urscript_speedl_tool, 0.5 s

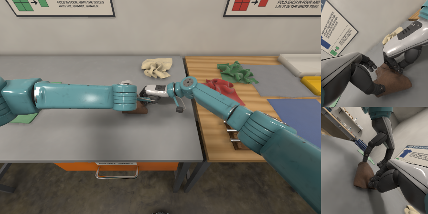R -74 465 437, -52 85 11, -83 -53 18, 0, tips 10 48 121, 20 38 121, 4 52 127. L -128 421 413, -8 97 25, 29 26 -92, 55, tips 15 -12 124, 21 -82 125, 4 -82 125. Base. Head 0 49. Camera 1317, 0 75 66, 100 0 0

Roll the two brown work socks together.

speedl(in_tool([0.000, 0.000, 0.000, 0.00, 0.00, 0.00]), a=5) # right
rq_move(255) # right
set_thumb([0.000, 0.000, 0.000]) # right
set_index([0.000, 0.000, 0.000]) # right
set_middle([0.000, 0.000, 0.000]) # right
speedl(in_tool([0.002, 0.046, 0.031, 0.15, 0.04, 0.12]), a=5) # left
rq_move(109) # left
set_thumb([0.000, 0.000, 0.000]) # left
set_index([0.000, 0.000, 0.000]) # left
set_middle([0.000, 0.000, 0.000]) # left
set_base([0.000, 0.000, 0.000])
set_head([0.00, 0.00])
